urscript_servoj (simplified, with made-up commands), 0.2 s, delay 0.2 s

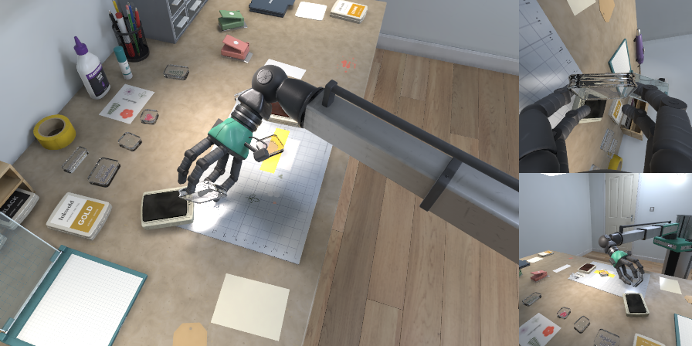R joints -23 228 229 60 -89 -83, 833 567 92, -32 80 -51, -8 51 86, 72, tips 18 -47 147, 18 41 147, -18 32 146, -18 -32 146. Torso joints 647. Camera 416 642 714, 52 -26 -82, -45 -89 0
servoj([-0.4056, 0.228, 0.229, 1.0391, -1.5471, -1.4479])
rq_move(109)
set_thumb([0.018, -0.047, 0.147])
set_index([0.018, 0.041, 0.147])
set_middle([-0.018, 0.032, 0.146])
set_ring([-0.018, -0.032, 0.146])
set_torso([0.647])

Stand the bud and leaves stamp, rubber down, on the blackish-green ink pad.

servoj([-0.4280, 0.216, 0.217, 1.0259, -1.3369, -1.8651])
rq_move(140)
set_thumb([0.018, -0.040, 0.147])
set_index([0.018, 0.033, 0.146])
set_torso([0.646])
